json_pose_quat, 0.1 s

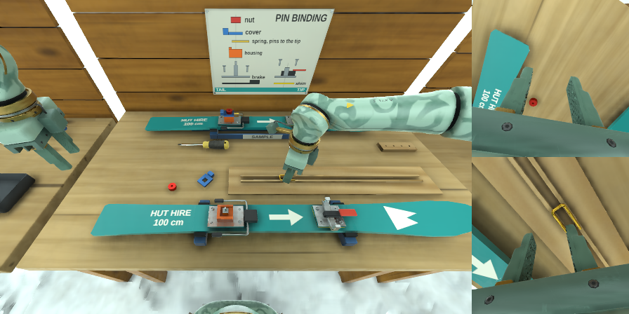R 470 -158 72, 1 3 -100, 91 -40 -1, 38. L 428 391 196, -1 1 -100, 97 25 0, 44. Base. Head 0 49. Camera 154 0 506, 66 0 -75, 0 -100 0
{"right": {"position": [0.470, -0.158, 0.072], "rotation": [0.011, -0.838, -0.546, -0.011], "gripper": 0.038}, "left": {"position": [0.428, 0.391, 0.196], "rotation": [0.004, -0.614, -0.790, -0.001], "gripper": 0.044}, "base": [0.000, 0.000, 0.000], "head": [0.001, 0.850]}

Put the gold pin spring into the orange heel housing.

{"right": {"position": [0.484, -0.177, 0.065], "rotation": [0.002, -0.753, -0.658, -0.001]}, "left": {"position": [0.427, 0.391, 0.196], "rotation": [0.005, -0.614, -0.790, -0.001]}}
